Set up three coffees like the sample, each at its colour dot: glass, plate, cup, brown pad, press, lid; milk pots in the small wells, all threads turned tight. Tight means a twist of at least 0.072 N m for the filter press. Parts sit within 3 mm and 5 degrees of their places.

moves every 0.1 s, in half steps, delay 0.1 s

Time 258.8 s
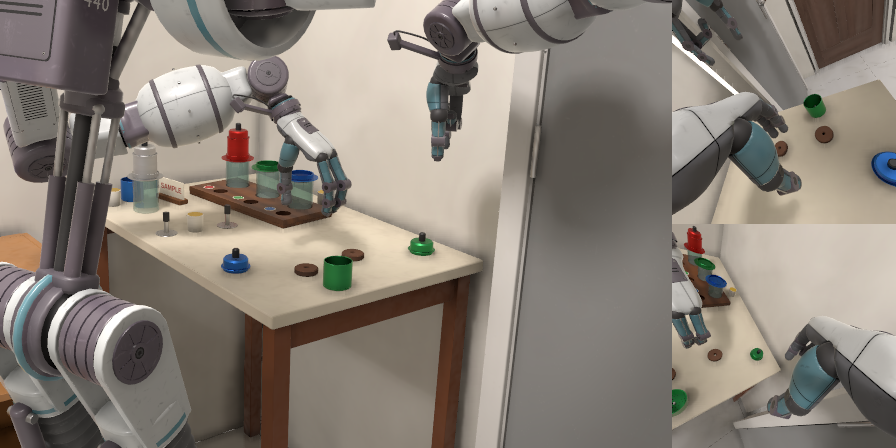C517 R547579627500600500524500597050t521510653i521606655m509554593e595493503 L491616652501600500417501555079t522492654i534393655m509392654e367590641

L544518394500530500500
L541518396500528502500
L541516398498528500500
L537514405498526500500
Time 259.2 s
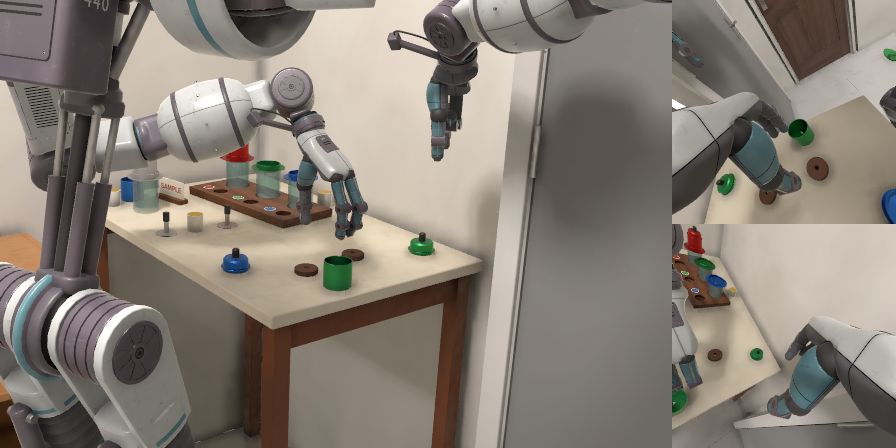C517 R547579627500600500524501597050t521510653i521606655m509554593e595493503 L499619633500600501427500569079t522492654i534393655m509392654e374593639

L529512428498520500500
L519508453500512500500
L508504477
L501502492498502500500
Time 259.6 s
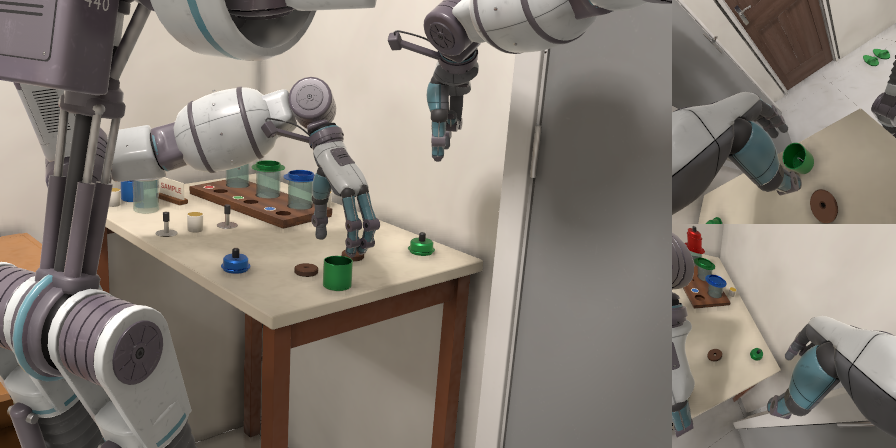C517 R547579627499600500524500597050t521510653i521606655m509554593e595493503 L504621620500600501437500577079t522492654i534393655m509392654e383596636

hold
hold
hold
L502512498t500498500i500502500m500504500
L503526496t500496500i500503500m500505500
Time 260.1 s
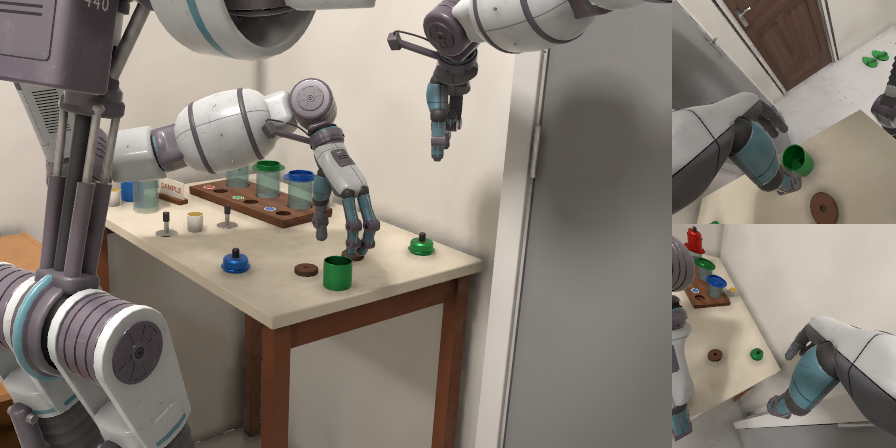C517 R547579627499600500524500597050t521510653i521606655m509554593e595494503 L504622620501600500437501578079t522492654i534393655m509392654e383596636

L503536496i500504500m500505500e499514484
L502538498t500497500i500504500m500505500
L502536498t500497500i500504500m500505500
L502530498i500504500m500505500
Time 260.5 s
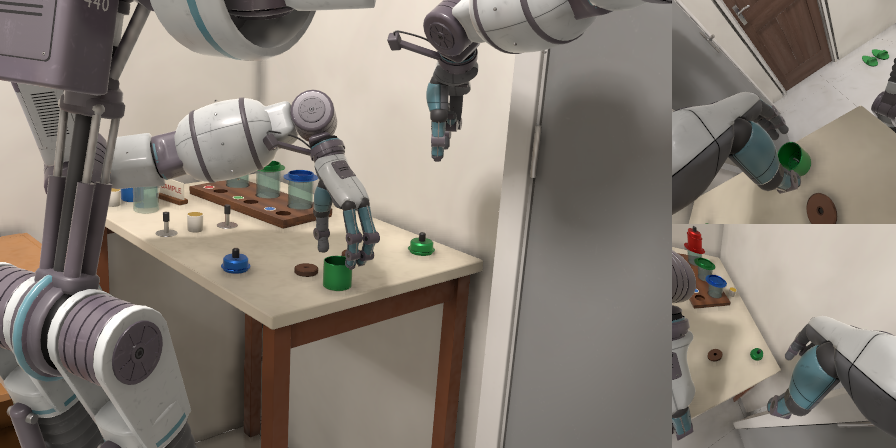C517 R547579627499600500524500597050t521510653i521606655m509554593e595494503 L505628619500600499437501578071t522488654i534397655m509398654e383598633

L500522498t500497500i500504500m500505500
L500516500t499497500i500505500m500505500
Lt499496500i500505500m500505500
Lt500496500i500506500m500505500
